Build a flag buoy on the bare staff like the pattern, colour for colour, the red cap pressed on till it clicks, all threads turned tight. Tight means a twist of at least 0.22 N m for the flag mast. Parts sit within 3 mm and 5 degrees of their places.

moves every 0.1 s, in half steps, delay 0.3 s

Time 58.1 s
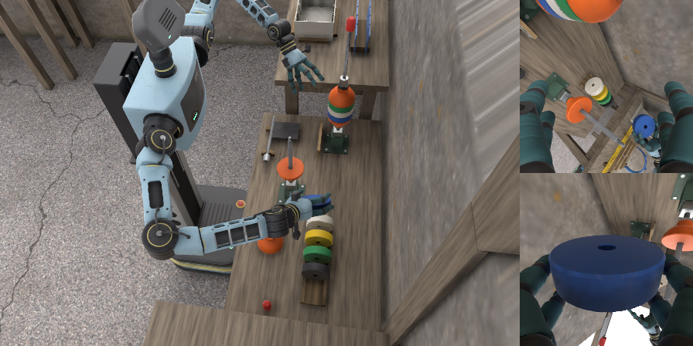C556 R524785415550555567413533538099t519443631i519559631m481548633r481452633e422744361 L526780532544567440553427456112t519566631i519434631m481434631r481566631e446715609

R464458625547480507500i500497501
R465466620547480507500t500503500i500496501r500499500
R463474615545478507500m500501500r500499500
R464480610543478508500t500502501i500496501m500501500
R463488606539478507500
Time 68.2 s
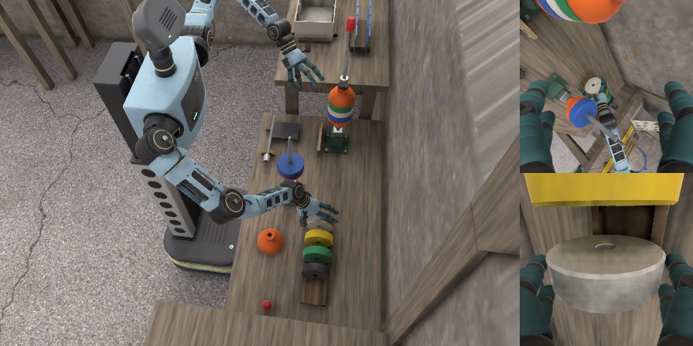C556 R534867437548588493413548513112t519435631i519566631m481566631r481434631e457776402 L526780532544567440553427457112t519566631i519434631m481434631r481566631e446715609

Ri500496500m500496500
Rt500504501i500495501m500496501r500505501
Rt500512502i500482503m500483503r500517503
Rt500520502i500469503m500472503r500529502
R500496498t500518502i500472503m500476502r500524502
R500480498t500513502i500479503m500491501r500509501
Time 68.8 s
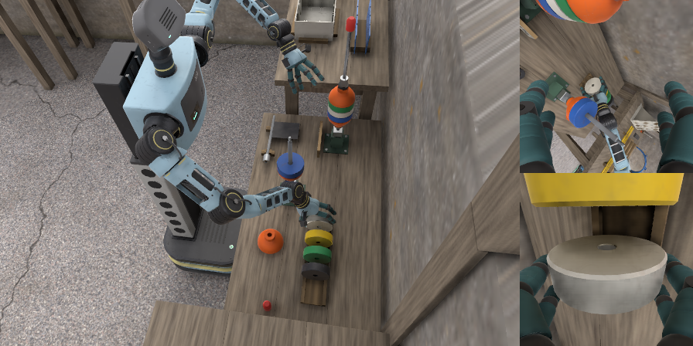C556 R534867437548588493413548513100t519442631i519559631m481558632r481444632e457776402 L526780532544567440553427457112t519566631i519434631m481434631r481566631e446715609

R498458499t500508502i500485503m500507500r500493500e506478476
R498428499t500505501i500489502m500514499r500486499
R498406500t500504501i500492502m500515499r500485499
R498408500t500503501i500495501m500513498r500487499
R498424500t500502501i500496501m500510498r500490499
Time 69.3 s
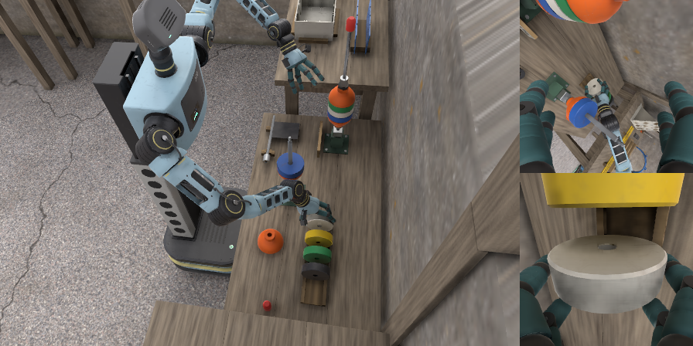C556 R534863437548587493413548513098t519443631i519558632m481539635r481462634e457774400 L526780532544567440553427457112t519566631i519434631m481434631r481566631e446715609

R500452500t500505501i500492501m500502499r500498499
Rt500510502i500485503m500492501r500508501
R500492498t500517502i500475503m500481502r500519501
Rt500518502i500473503m500480502r500520501
Rt500515501i500476502m500489500r500511500
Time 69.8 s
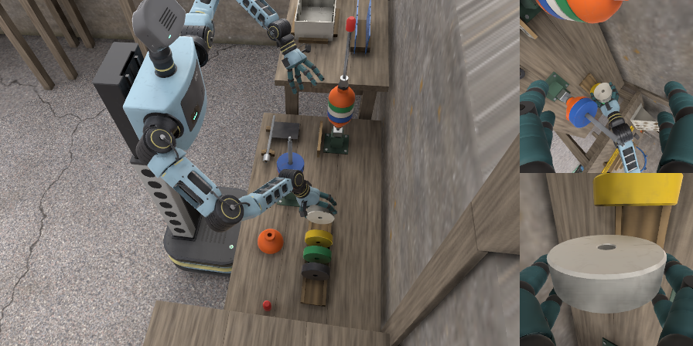C556 R534847437548587493413548513099t519443631i519558631m481553633r481448633e457767392 L526780532544567440553427457112t519566631i519434631m481434631r481566631e446715609

R498496500t500508502i500485503m500505500r500495500
R500486500504498501500t500505501i500490502m500513499r500487499
R504472501508498500500t500503501i500493502m500515499r500484499
R509450504519494501500t500503500i500495501m500513498r500487498
R514434507529492501500t500502501i500495501r500491499
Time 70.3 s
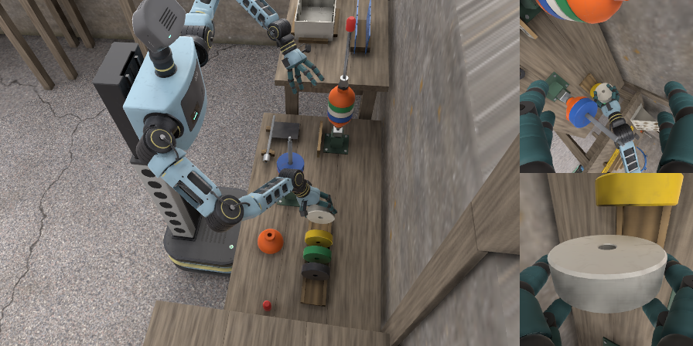C556 R534846437548588494413548513099t519443631i519558632m481541635r481460634e458767391 L526780532544567440553427457112t519566631i519434631m481434631r481566631e446715609

R517420510538490503500t500506501i500489502m500500499r500501500
R518410512542490504500t500510502i500484502m500492501r500508501
R516402514544490503500t500514502i500479503m500485502r500515502
R515394517546490503500t500513502m500489502r500512501e490462468
R512390522546490503500t500510501i500484502m500497500r500504500
